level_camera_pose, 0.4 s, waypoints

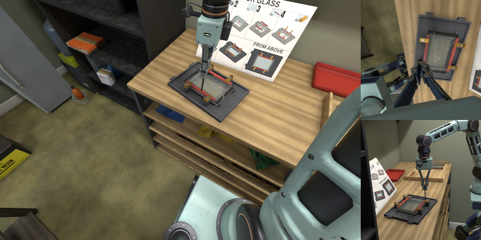R 85 352 421, 1 100 -1, 36 1 93, 4. Base. Head 30 58. Camera 1393, 0 85 53, 100 0 0
R521588355501600499536501593004 B500500500 E500500

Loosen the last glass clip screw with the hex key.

R518588359500600499594500533000
